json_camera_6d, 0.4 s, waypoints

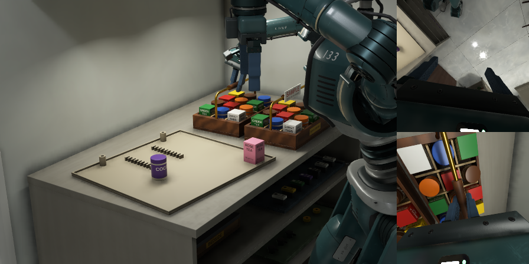R 130 -157 2290, -21 84 49, -79 -45 42, 17. L 99 -108 1269, 3 94 35, 7 34 -94, 110. Base. Camera 776, -3 -94 -35
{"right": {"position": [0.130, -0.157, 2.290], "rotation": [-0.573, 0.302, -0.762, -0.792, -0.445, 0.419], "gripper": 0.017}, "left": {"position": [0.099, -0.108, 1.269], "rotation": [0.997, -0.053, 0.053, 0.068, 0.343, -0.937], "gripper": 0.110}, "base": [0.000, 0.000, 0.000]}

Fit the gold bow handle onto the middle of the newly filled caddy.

{"right": {"position": [0.130, -0.157, 2.290], "rotation": [-0.573, 0.302, -0.762, -0.792, -0.445, 0.419], "gripper": 0.048}, "left": {"position": [0.098, -0.108, 1.269], "rotation": [0.997, -0.053, 0.053, 0.068, 0.343, -0.937], "gripper": 0.110}, "base": [0.000, 0.000, 0.000]}
